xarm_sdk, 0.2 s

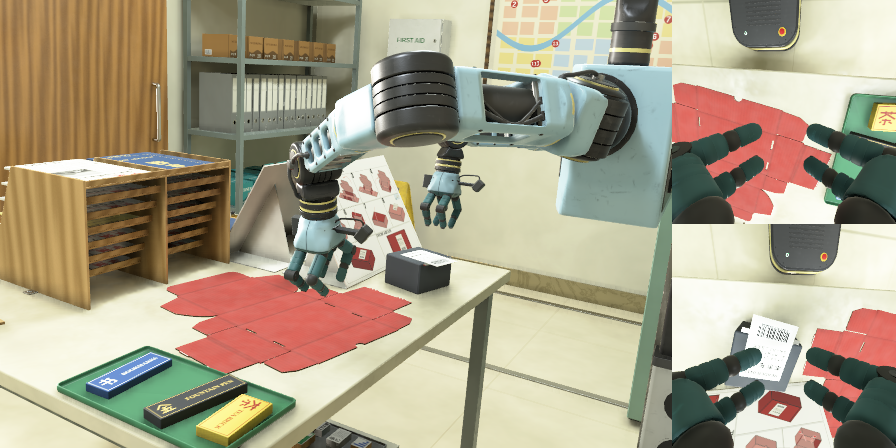R 439 -264 153, 0 17 -99, -1 99 17, 38, tips 19 -27 112, 19 27 111, -19 27 111, -19 -27 111. L 438 265 153, 0 -18 -98, -1 98 -18, 39, tips 19 27 112, 19 -27 112, -19 -27 112, -19 27 112. Base. Camera -83 1166 516, 47 -85 -23, -87 -50 5
right.set_servo_cartesian([439.4, -264.2, 153.0, 170.2, 0.1, -179.6])
right.set_gripper_position(289)
right.move_thumb(18.6, -27.0, 111.8)
right.move_index(18.6, 27.2, 111.5)
right.move_middle(-18.6, 27.2, 111.5)
right.move_ring(-18.6, -27.1, 111.5)
left.set_servo_cartesian([437.8, 264.7, 153.5, -169.9, -0.2, -179.6])
left.set_gripper_position(293)
left.move_thumb(18.6, 27.4, 111.9)
left.move_index(18.6, -27.3, 111.9)
left.move_middle(-18.6, -27.3, 112.0)
left.move_ring(-18.6, 27.3, 111.8)
base.move(0.0, 0.0, 0.0)

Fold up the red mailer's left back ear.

right.set_servo_cartesian([439.5, -264.7, 152.8, 170.2, 0.1, -179.6])
right.set_gripper_position(291)
right.move_thumb(18.6, -27.2, 111.9)
right.move_index(18.6, 27.5, 111.6)
right.move_middle(-18.6, 27.4, 111.6)
right.move_ring(-18.6, -27.3, 111.6)
left.set_servo_cartesian([437.9, 264.2, 153.6, -169.9, -0.2, -179.6])
left.set_gripper_position(296)
left.move_thumb(18.6, 27.4, 111.5)
left.move_index(18.6, -27.6, 111.3)
left.move_middle(-18.6, -27.6, 111.3)
left.move_ring(-18.6, 27.2, 111.6)
base.move(28.2, 52.8, -3.3)
